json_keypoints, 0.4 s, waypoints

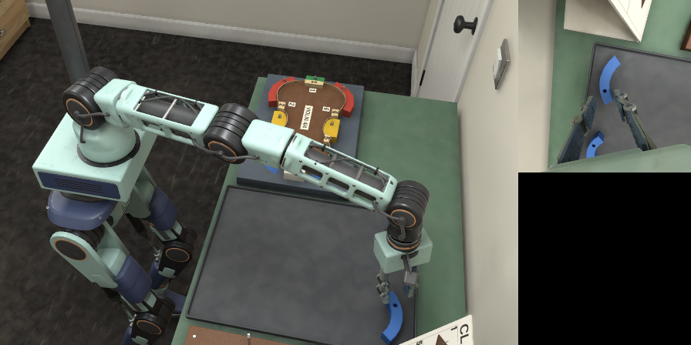R 741 -199 78, 11 -3 -99, -89 -44 -8, 41. Base. Camera 578 -859 1150, -14 65 -75, 98 20 0
{"arm": {"points": [727.5, -195.6, 197.3, 767.7, -185.5, 80.6, 713.4, -212.5, 75.4]}, "base": [0.0, 0.0, 0.000]}

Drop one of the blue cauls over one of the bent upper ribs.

{"arm": {"points": [728.3, -195.4, 164.6, 768.5, -185.3, 47.9, 714.2, -212.3, 42.7]}, "base": [-0.2, 0.0, 0.000]}
